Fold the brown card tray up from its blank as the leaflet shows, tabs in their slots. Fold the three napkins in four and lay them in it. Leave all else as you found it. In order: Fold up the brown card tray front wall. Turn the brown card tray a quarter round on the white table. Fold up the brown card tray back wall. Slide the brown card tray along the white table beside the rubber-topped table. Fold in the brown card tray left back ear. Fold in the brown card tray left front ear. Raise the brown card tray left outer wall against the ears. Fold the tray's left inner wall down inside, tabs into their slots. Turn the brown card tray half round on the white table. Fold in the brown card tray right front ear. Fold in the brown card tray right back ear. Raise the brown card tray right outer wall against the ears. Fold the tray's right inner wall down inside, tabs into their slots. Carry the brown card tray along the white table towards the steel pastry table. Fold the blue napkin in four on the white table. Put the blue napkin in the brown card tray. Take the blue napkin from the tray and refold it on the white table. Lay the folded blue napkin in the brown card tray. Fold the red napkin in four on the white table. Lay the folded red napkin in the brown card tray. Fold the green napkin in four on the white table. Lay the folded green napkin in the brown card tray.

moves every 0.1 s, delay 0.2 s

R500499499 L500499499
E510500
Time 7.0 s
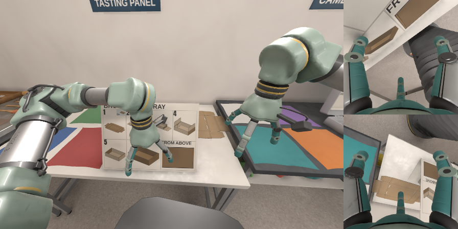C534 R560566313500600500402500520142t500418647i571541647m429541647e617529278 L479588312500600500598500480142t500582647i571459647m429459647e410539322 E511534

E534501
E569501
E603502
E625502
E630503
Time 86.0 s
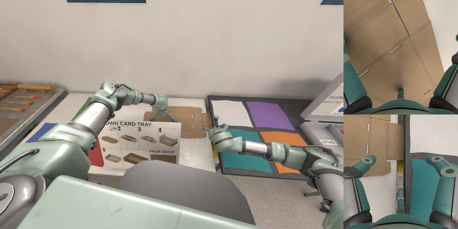C550 R565649340520573566589515457115t500434647i557533647m443533646e615591272 L487669390503593536507464593142t500609627i596445628m403444628e442572332 E512550

Li499500500m501500501
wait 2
L499502498i499500500m502501501
L499503499
Lm503501502
Lm502500501
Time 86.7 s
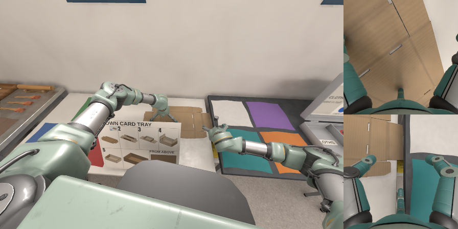C550 R565649340520573566589515457115t500434647i557533647m443533646e615591272 L486669390503593536507464593142t500609627i596445629m403445628e442572332 E512550

L500503499
L503504499
L505504498i500498500
L508504498i499498500
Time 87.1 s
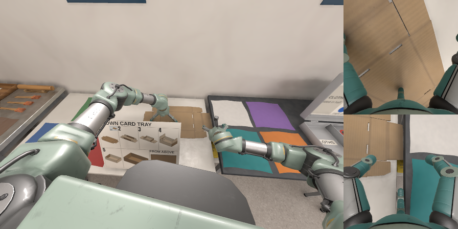C550 R565649340520573566589515457115t500434647i557533647m443533646e615591273 L487670390503594535507465593142t500609627i596446629m404445629e442572332 E512550

L509504497501500500500i498498500m501499500
L510504497
L510504496
L511504496502500501500i498499501m500499499
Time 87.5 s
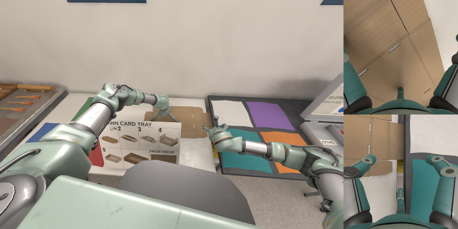C550 R565649340520573566589515457115t500434647i557533647m443533646e616591272 L489670390504594535507465593142t500609627i597444628m406445629e444572332 E512550

L509505496m499499499
L507505497
Lm498498498
Li497499502
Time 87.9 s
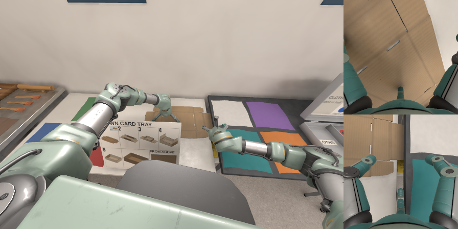C550 R565649340520573566589515457115t500434647i557533647m443533646e616591273 L492670390504594535508465593142t500609627i597444628m406446630e446573332 E512550

hold
Li496500503m499499499
Li495500503
L500504497501500501500m499499499
L498504497i494501503
L496505498i495500503
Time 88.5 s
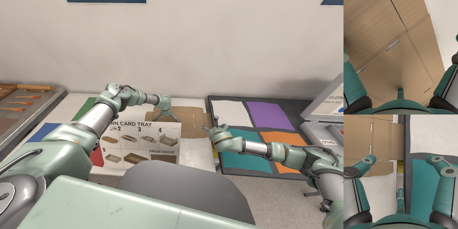C550 R565649340520573566589515457115t500434647i557533647m443533646e616591272 L492670390504594535508465593142t500609627i597444627m404445628e446573332 E512550

L495504498
L494505498502501499500m502498500
L492504498
L490505498m503497501
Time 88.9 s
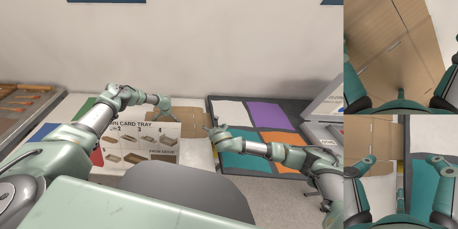C550 R565649340520573566589515457115t500434647i557533647m443533646e615591273 L491670390502594535508465593142t500609627i595445629m402446627e446573332 E512550

L488505499i498500501
L488506499502502499500m502497500
L489506499m503498501
L489505499i500499500m503499502
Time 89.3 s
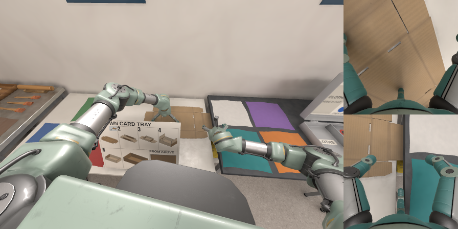C550 R565649340520573566589515457115t500434647i557533647m443533646e615591273 L489670390503594535509465593142t500609627i593445630m403444627e443572332 E512550

L489505499m503499502
L490505499i501500499
Lm504501503
hold
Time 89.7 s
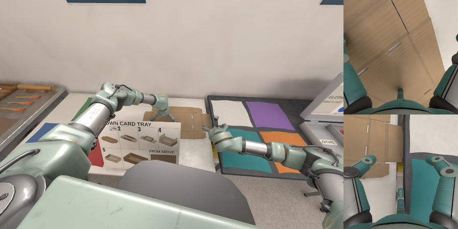C550 R565649340520573566589515457115t500434647i557533647m443533646e615591273 L487670390503594535510465593142t500609627i594444629m403443627e441572332 E512550

hold
Li501500499m504501503
Li501499499m504501503
R499499503
R500500510 Li501499499m504501503
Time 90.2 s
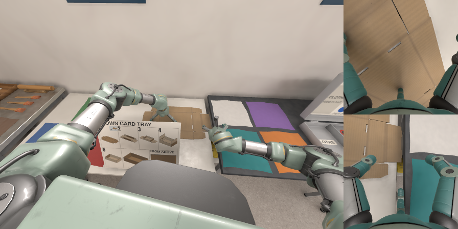C550 R565649340520573566589515457115t500434647i557533647m443533646e615591273 L486670390503594535510465593142t500609627i595445629m404444628e441572332 E512550

R500500516 L495505500502501500500i501499499m504502503
R500501520
R500501520500501500500
R501501521
